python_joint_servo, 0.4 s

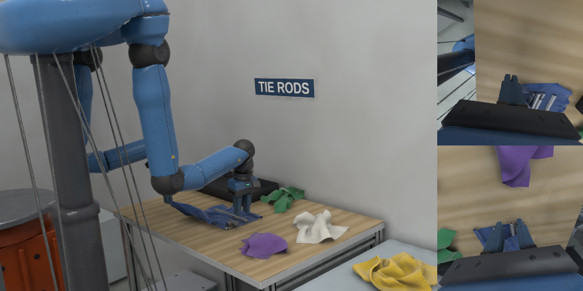R joints -5 -4 103 10 -98 -82, 409 -147 939, 0 17 -99, -100 1 0, 30. L joints -13 -20 119 0 -98 -78, 304 166 941, 0 0 -100, 100 -2 0, 2. Torso joints 845. Base. Camera -632 -1452 1544, 58 78 -22, 79 -61 -9
right.servo_j([-0.093, -0.075, 1.806, 0.170, -1.710, -1.439])
right.gripper.move(0.030)
left.servo_j([-0.220, -0.355, 2.069, -0.003, -1.710, -1.369])
left.gripper.move(0.002)
torso.move(0.845)
base.move(0.000, 0.000, 0.000)

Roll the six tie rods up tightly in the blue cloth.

right.servo_j([-0.094, -0.073, 1.804, 0.169, -1.710, -1.438])
left.servo_j([-0.242, -0.430, 2.030, -0.002, -1.596, -1.348])
left.gripper.move(0.004)
